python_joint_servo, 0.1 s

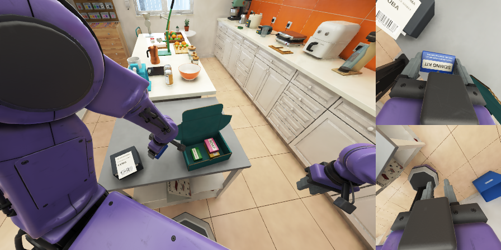R joints 85 82 99 127 -51 -114 82, 399 -320 1010, 1 -1 -100, 0 -100 1, 29. L joints 165 -11 8 140 -20 -31 125, 352 273 981, 6 35 -93, 99 -14 1, 79. Torso joints 783. Base. Head 22 49. Camera 122 29 1496, 61 25 -75, 37 -93 0
right.servo_j([1.483, 1.439, 1.724, 2.209, -0.892, -1.996, 1.431])
right.gripper.move(0.029)
left.servo_j([2.888, -0.195, 0.137, 2.439, -0.346, -0.544, 2.190])
left.gripper.move(0.079)
torso.move(0.783)
base.move(0.000, 0.000, 0.000)
head.move(0.381, 0.851)

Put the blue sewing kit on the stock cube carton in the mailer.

right.servo_j([1.482, 1.440, 1.724, 2.209, -0.894, -1.993, 1.427])
left.servo_j([2.866, -0.239, 0.348, 2.346, -0.355, -0.623, 2.297])
left.gripper.move(0.075)
head.move(0.380, 0.851)
